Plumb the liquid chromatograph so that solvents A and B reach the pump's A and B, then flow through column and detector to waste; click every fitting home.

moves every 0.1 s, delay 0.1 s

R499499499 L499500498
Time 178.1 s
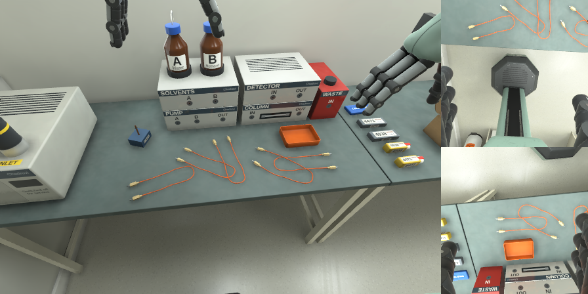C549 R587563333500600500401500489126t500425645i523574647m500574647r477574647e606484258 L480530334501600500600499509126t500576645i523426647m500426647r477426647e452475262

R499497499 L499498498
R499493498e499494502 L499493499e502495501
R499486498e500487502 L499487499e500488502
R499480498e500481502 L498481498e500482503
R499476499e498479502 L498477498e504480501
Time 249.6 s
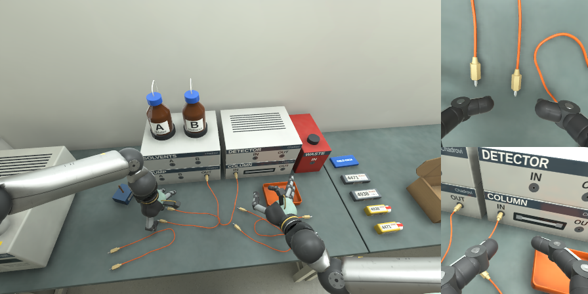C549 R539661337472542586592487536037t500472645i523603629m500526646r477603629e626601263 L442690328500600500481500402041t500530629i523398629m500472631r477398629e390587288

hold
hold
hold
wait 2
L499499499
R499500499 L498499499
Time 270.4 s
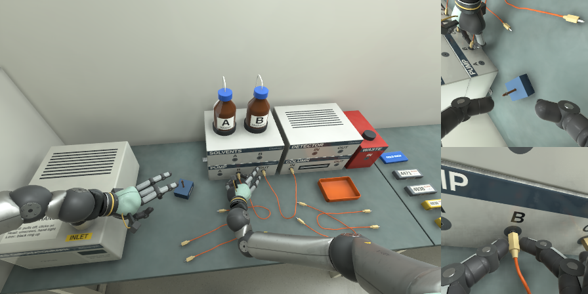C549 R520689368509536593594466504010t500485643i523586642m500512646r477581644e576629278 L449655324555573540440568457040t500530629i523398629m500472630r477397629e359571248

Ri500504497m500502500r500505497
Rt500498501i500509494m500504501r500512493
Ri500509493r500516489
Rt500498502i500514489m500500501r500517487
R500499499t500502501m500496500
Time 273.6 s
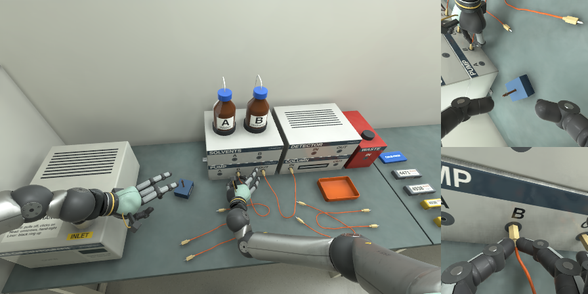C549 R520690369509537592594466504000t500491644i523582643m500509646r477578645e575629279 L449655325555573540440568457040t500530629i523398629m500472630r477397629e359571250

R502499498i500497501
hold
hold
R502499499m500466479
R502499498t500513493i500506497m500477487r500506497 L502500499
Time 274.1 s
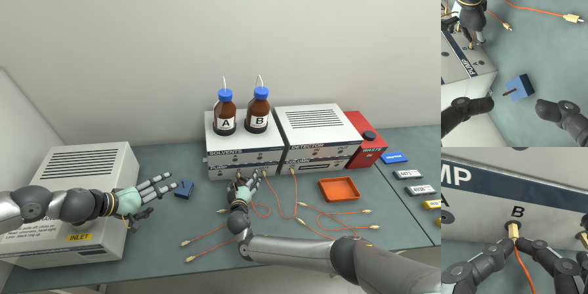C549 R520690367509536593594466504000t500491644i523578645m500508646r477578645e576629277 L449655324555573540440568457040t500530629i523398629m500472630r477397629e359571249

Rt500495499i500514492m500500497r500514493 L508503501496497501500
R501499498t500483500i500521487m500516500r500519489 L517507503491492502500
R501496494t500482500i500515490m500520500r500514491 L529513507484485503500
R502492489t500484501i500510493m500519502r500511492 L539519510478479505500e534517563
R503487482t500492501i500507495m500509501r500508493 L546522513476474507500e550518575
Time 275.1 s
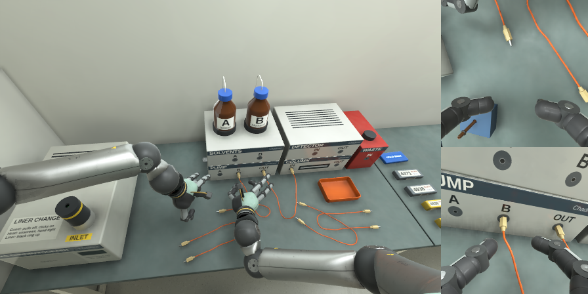C549 R524679353504538592594468509037t500472645i523603629m500526646r477603629e589628269 L480673333522596516482520404040t500530629i523398629m500472630r477397629e399584295

R537465467497484509500 L539528508488476511500
R535468470497484510500 L531528506492482509500
R524476475498487508500 L519523504496488506500
R515483483499491505500 L509516502499493503500
R505492491500495502500 L501508500500497501500
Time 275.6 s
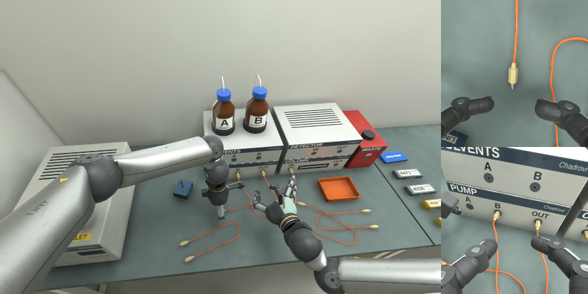C549 R539662337475542587592484534037t500472645i523603629m500526647r477603629e625602261 L497687337501600500520500402040t500530629i523398629m500472630r477397629e436591304

R500497497
L499499500
hold
hold
hold
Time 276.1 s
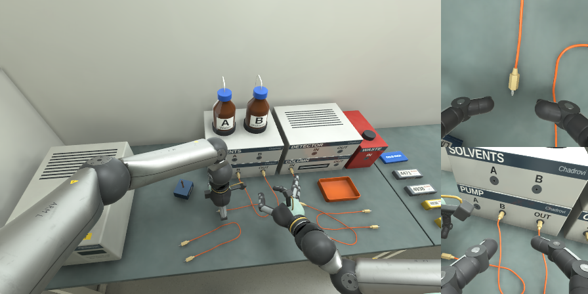C549 R542660335470542586591486538037t500472645i523603629m500526647r477603629e629597260 L498690338500600500523500403040t500530629i523398629m500472630r477397629e440592304

hold
R499499499 L497499499
hold
hold
hold
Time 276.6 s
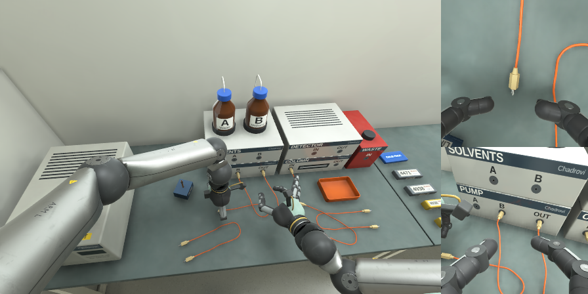C549 R542660335470542586591486538037t500472645i523603629m500526647r477603629e629597260 L498690338500600500523500403040t500530629i523398629m500472630r477397629e439592304

L499508499500501500500t500496500m500503500
L499516500500502500500t500495500m500505500
L499519500500502500500
L499517500t500496500m500505500
L498514499500501500500m500505500
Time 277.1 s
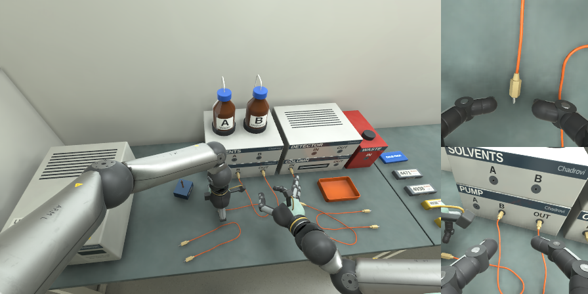C549 R542660335470542586591486538037t500472645i523603629m500526647r477603629e629597260 L498696338500600500521500402033t500526629i523398629m500476630r477397629e442594303

L499510499m500505500
L499506498t500497500m500505500
L499503498t500497500m500505500
Lt500496500m500505500
Lt500496500m500505500
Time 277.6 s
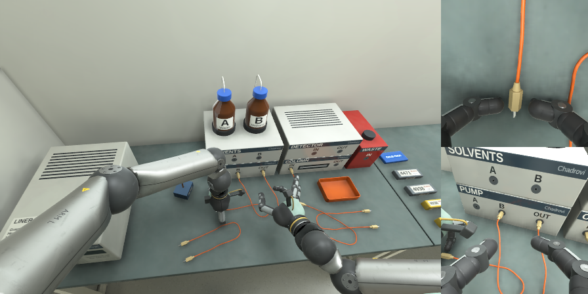C549 R542660335470542586591486538037t500472645i523603629m500526647r477603629e629597260 L498701338500600499520500402022t500523629i523398629m500483630r477397629e444596302

Lt500496500m500505500
Lt500496500m500504500
Lt500496500m500504500
Lt500496500m500504500
Lt500496500m500504500
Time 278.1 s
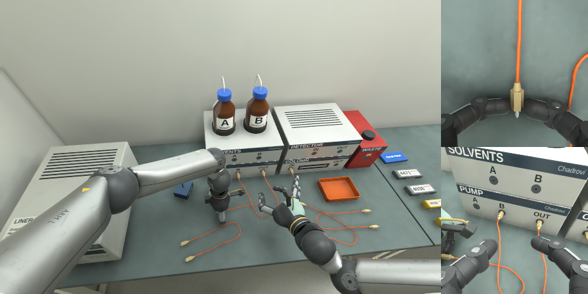C549 R542660335470542586591486538037t500472645i523603629m500526647r477603629e629597260 L498701338500600499520500402011t500518629i523398629m500489630r477397629e444596302

Lt500500499m500501499r500500501
Lt500498498i500501502m500504497r500503503
Li500503503r500505504
L500497499t500497499i500505504m500505498r500506505
L500493499i500506505r500506505
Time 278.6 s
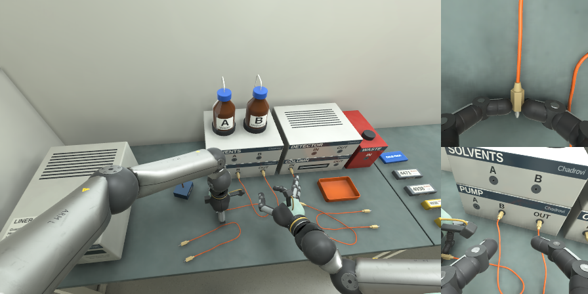C549 R542660335470542586591486538037t500472645i523603629m500526647r477603629e629597260 L498701338500600500520500402009t500517628i523398630m500490630r477399630e444596302

L499489499i500506505r500506505
L499486499t500497499i500506505m500504499r500506505
L499485499t500496499i500507505m500505498r500507505
L499485499t500495498i500507504m500507497
L498490499t500495498i500507504m500508496r500504503
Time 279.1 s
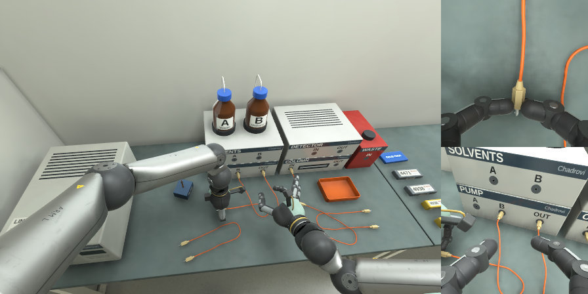C549 R542660335470542586591486538037t500472645i523603629m500526647r477603629e629597260 L498695338500600500520500402006t500515628i523407637m500492630r477407637e442594303

L499495499t500495498i500507504r500505503
Li500507504
Li500507504r500502501
L500498499i500507503m500509495r500503501
L499491499501502498500
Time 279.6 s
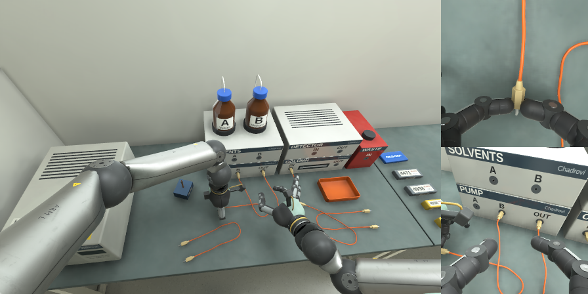C549 R542660335470542586591486538037t500472645i523603629m500526647r477603629e629597260 L498693338500600500520500402005t500515629i523417643m500492631r477414642e441593303

L497482498503505497500r500504502e481491504
L495471498506509493500r500505502e465487504
R497498498 L494464497509513489500
R491497496499499502500 L492467497514518485500
R483495492497497504500 L492474496518522483500r500502501
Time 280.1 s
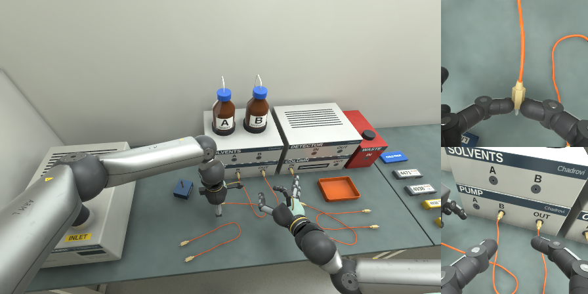C549 R541660335470542586591486539037t500472645i523603629m500526647r477603629e629598260 L496680338513599510504510401005t500515629i523422645m500492631r477421644e418588302

R469491487495495508500 L493479495522523482500
R458489482494493511500e495504508 L494482495525523481500
R452487479493492513500e493506510 L494484495527522482500e442505458
R449487479493491513500e491508510 L493484497530520484500e452506457
R449488481493491513500 L493485497532518485500e462509457
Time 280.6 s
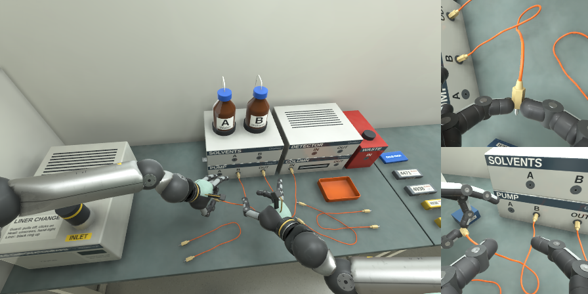C549 R524656328455543578588504548037t500472645i523603629m500526647r477603629e628599263 L495669337548581534476550417005t500515629i523422645m500492631r477422645e391589288

R453491485493492512500 L494486497533516486500e473513461
R461497495495494509500 L494486497534514487500e484515468
R471503504498497505500 L494487498533511489500e492516476
R481504508499498502500 L496491499526507492500e498514484
R490504507 L498495499517503495500e502511491
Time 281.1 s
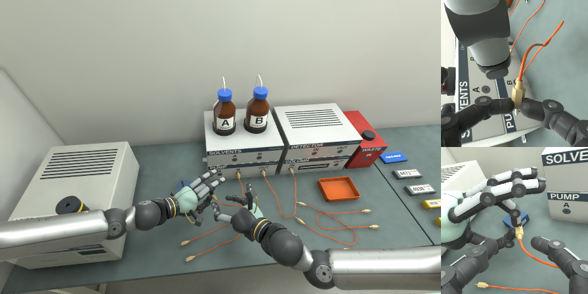C549 R500653324439541568579525556037t500472645i523603629m500526647r477603629e618607270 L491660336576535554476593473005t500515629i523422645m500492631r477422645e378596268

R497502504500500500500 L500497498509501497500
hold
hold
R500499499
L500500500
